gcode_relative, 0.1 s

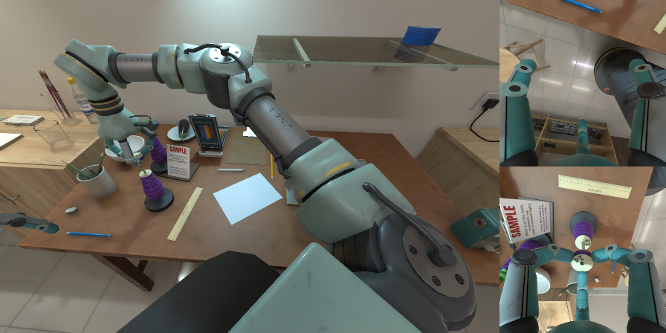R 600 -78 199, 1 -1 -100, -24 97 -1, 29, tips 0 -23 132, 19 11 132, -20 11 132. L 480 201 210, 0 0 -100, 0 -100 0, 142, tips 0 82 147, 71 -41 147, -71 -41 147. Base. Head -41 43. Camera 89 -54 546, 55 -48 -69, -66 -75 0

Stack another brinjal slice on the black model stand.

T1 G91 G1 X-0.2 Y-0.3 Z-4.1 A0.0 B0.0 C0.0 S14.1
